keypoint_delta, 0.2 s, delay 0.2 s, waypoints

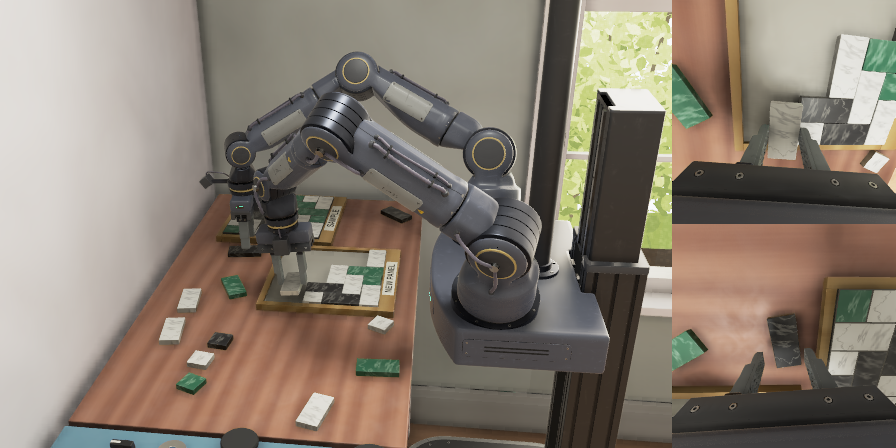R -225 819 1587, 1 100 0, 6 0 100, 52. L -107 809 1376, 11 99 -2, 98 -11 -15, 39. Base. Camera 864, -1 44 90, 100 2 0

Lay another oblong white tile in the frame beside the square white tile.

R493504504502500500492500501 L502503507491500503510498498 B499499500
